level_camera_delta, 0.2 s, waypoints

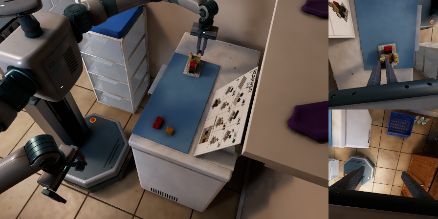R -308 844 252, 0 100 0, -34 0 -94, 128. L 209 916 976, 0 100 0, -96 0 30, 14. Base. Camera 1927, 1 84 55, 100 -1 0

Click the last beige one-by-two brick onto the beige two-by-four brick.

L499506501500500500486 B500500500
